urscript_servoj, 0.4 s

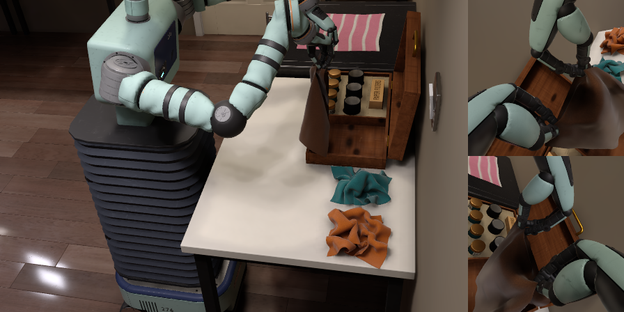R joints 80 32 -30 93 99 -115 60, 551 -36 297, 0 0 -100, 78 63 0, 0, tips 10 38 102, 17 42 104, 4 45 104. L joints 94 48 -57 97 101 -98 77, 551 54 297, -1 0 -100, -93 37 1, 0, tips 14 -36 103, 18 -47 105, 3 -45 104. Torso joints 241. Base. Camera 714 -1374 1087, -24 74 -62, 97 23 -10
servoj([1.3941, 0.5618, -0.5251, 1.6155, 1.7276, -2.0126, 1.0398]) # right
rq_move(255) # right
set_thumb([0.010, 0.038, 0.102]) # right
set_index([0.017, 0.042, 0.104]) # right
set_middle([0.004, 0.045, 0.104]) # right
servoj([1.6490, 0.8373, -0.9887, 1.6952, 1.7602, -1.7030, 1.3457]) # left
rq_move(255) # left
set_thumb([0.014, -0.036, 0.103]) # left
set_index([0.018, -0.047, 0.105]) # left
set_middle([0.003, -0.045, 0.104]) # left
set_torso([0.241])
set_base([0.000, 0.000, 0.0000])

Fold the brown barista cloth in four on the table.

set_thumb([0.016, 0.061, 0.089]) # right
set_index([0.016, 0.027, 0.096]) # right
set_middle([0.004, 0.036, 0.100]) # right
servoj([1.6495, 0.8369, -0.9891, 1.6952, 1.7602, -1.7035, 1.3467]) # left
set_thumb([0.016, -0.060, 0.089]) # left
set_index([0.016, -0.028, 0.096]) # left
set_middle([0.004, -0.038, 0.100]) # left
set_base([0.000, 0.000, 0.0001])
